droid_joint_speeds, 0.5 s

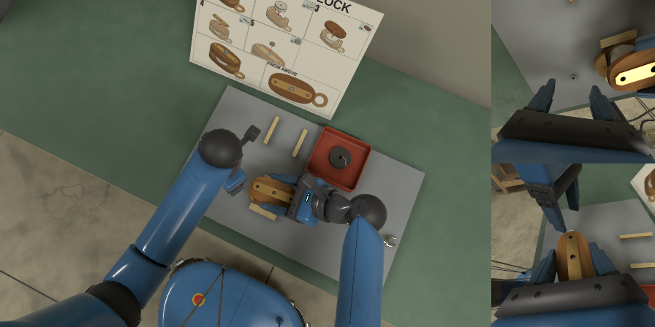R joints -15 7 75 54 -77 89, 447 62 101, -6 80 -60, 100 8 1, 62. L joints -7 0 98 0 -98 160, 434 173 90, 0 0 -100, -46 -89 0, 66. Torso joints 845. Base. Camera 279 55 950, 23 10 -97, 44 -90 1

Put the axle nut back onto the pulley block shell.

[-0.03, 0.05, -0.14, 0.01, 0.05, -0.07, 0.45, 0.01, -0.01, 0.01, 0.00, 0.01, 0.01, 0.68, 0.000, 0.000, 0.000, 0.000]
